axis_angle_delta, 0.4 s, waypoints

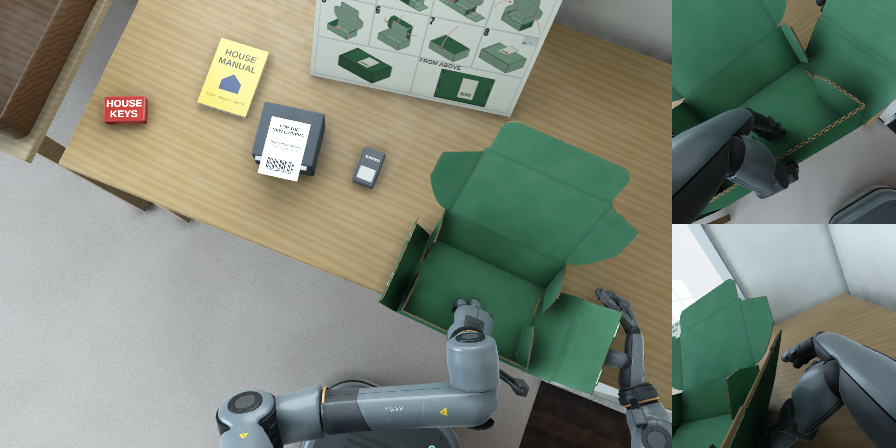R 542 -176 816, 26 88 -40, 96 -25 7, 96, tips 16 -13 122, 29 103 124, 6 107 124, -18 107 121. L 421 12 801, -36 -6 -93, -93 2 36, 52, tips 24 -42 120, 29 -106 123, 6 -114 122, -18 -107 121. Base. Camera 378 253 1888, 15 6 -99, 37 -93 0

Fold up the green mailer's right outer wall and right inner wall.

right position: 2.6 4.1 0.9; rotation: 0.27 0.53 0.81 15.2; thumb: 0.0 0.0 0.0; index: 0.0 0.4 -0.1; middle: 0.0 0.1 0.0; ring: 0.0 0.0 0.0
left position: -0.2 0.0 -1.0; rotation: -0.13 0.99 -0.04 2.6; gripper: 3.7; thumb: 0.1 -0.5 -0.2; index: 0.0 0.0 0.0; middle: 0.0 -0.2 0.1; ring: 0.0 0.0 0.0
base: 0.0 0.0 0.0
